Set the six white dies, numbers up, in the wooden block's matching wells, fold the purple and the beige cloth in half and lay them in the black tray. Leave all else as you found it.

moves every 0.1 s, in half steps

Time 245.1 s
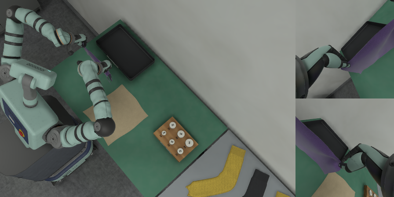C572 R444842397500600500575500567000t513532603i514544604m505538552e450796310 L411842434500600499425499434000t513463605i513453607m505462553e330806459

hold
hold
hold
hold
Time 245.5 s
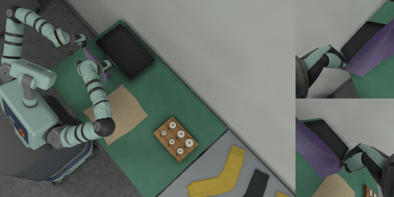C572 R444842397500600500575500566000t513532603i514544604m505538552e450796310 L411842434500600499425499434000t513463605i513453607m505462553e330806459

hold
hold
hold
hold
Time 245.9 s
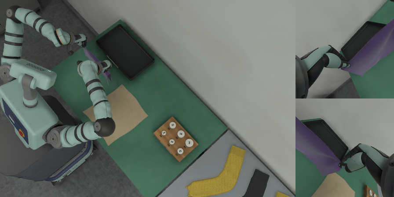C572 R444842397500600500575500567000t513532603i514544604m505538552e450796310 L411842434500600499425499434000t513463605i513453607m505462553e330806459

hold
R515496513503500495500 L515498513504500497500
R537498531507500493500 L535498532507500493500
R556500548510500490500 L554500546510500488500
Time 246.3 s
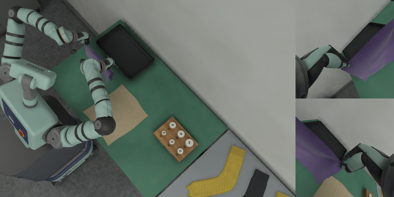C572 R450842402503600503575496566000t513532603i514544604m505538552e451797312 L417842439503600503425504434000t513463605i513453607m505462553e332807459

R568500558513500485500 L568500558513500485500
R574500563515502485500 L574500563513502483500
R574500565515502485500 L573500561515502483500
R572502563515500483500 L571502561515500483500
